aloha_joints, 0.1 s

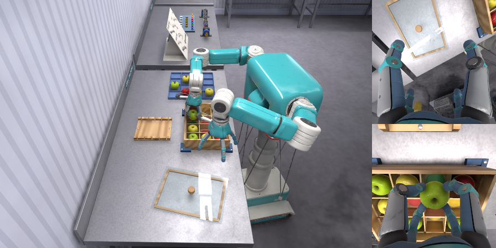R joints 87 32 -66 92 -94 95 44, 466 -57 100, 6 0 -100, -84 -54 -5, 47, tips 0 -29 123, 30 0 123, 0 32 123, -30 0 123. L joints 109 79 -82 85 -67 105 -58, 467 386 295, 0 0 -100, 0 -100 0, 126, tips 0 73 123, 73 0 123, 0 -73 123, -73 0 123. Torso joints 393. Base. Camera 730 1081 1067, -14 -73 -67, -98 20 0
[1.910, 1.379, -1.432, 1.486, -1.176, 1.833, -1.021, 1.00, 0.000, 0.073, 0.123, 0.073, 0.000, 0.123, 0.000, -0.073, 0.123, -0.073, 0.000, 0.123, 1.516, 0.551, -1.153, 1.600, -1.644, 1.665, 0.762, 0.37, 0.000, -0.029, 0.123, 0.030, 0.000, 0.123, 0.000, 0.032, 0.123, -0.030, 0.000, 0.123, 0.393, 0.000, 0.000, 0.000]

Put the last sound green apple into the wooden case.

[1.910, 1.379, -1.432, 1.486, -1.177, 1.833, -1.021, 1.00, 0.000, 0.073, 0.123, 0.073, 0.000, 0.123, 0.000, -0.073, 0.123, -0.073, 0.000, 0.123, 1.483, 0.540, -1.185, 1.604, -1.682, 1.638, 0.767, 0.26, 0.000, -0.014, 0.118, 0.008, 0.002, 0.114, 0.000, 0.009, 0.114, -0.008, 0.002, 0.114, 0.393, 0.000, 0.000, 0.000]
